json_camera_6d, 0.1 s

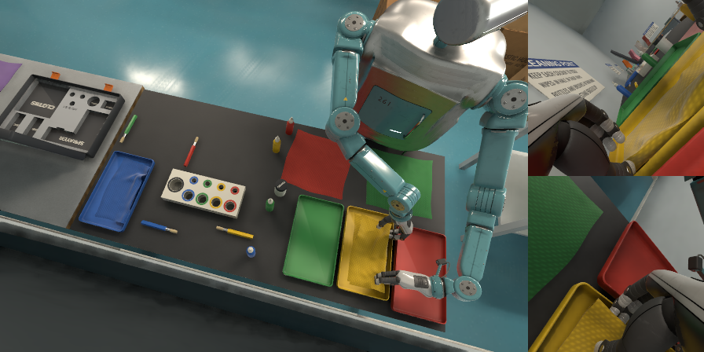R 435 192 976, -35 43 83, 84 54 8, 30, tips 15 24 125, 21 69 125, 4 69 125. L 396 349 909, -54 36 76, 83 37 41, 25, tips 15 -29 123, 21 -69 126, 4 -69 125. Base. Camera 1003, 2 -38 -92
{"right": {"position": [0.435, 0.192, 0.976], "rotation": [0.414, -0.729, 0.546, 0.840, 0.536, 0.079], "gripper": 0.030, "thumb": [0.015, 0.024, 0.125], "index": [0.021, 0.069, 0.125], "middle": [0.004, 0.069, 0.125]}, "left": {"position": [0.396, 0.349, 0.909], "rotation": [0.132, -0.855, 0.501, 0.834, 0.369, 0.410], "gripper": 0.025, "thumb": [0.015, -0.029, 0.123], "index": [0.021, -0.069, 0.126], "middle": [0.004, -0.069, 0.125]}, "base": [0.000, 0.000, 0.000]}

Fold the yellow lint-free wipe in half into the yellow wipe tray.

{"right": {"position": [0.435, 0.193, 0.975], "rotation": [0.414, -0.729, 0.546, 0.840, 0.537, 0.080], "gripper": 0.030, "thumb": [0.015, 0.025, 0.125], "index": [0.021, 0.070, 0.125], "middle": [0.004, 0.069, 0.125]}, "left": {"position": [0.398, 0.350, 0.910], "rotation": [0.131, -0.856, 0.500, 0.835, 0.367, 0.409], "gripper": 0.035, "thumb": [0.014, -0.019, 0.125], "index": [0.021, -0.069, 0.125], "middle": [0.004, -0.069, 0.125]}, "base": [0.000, 0.000, 0.000]}
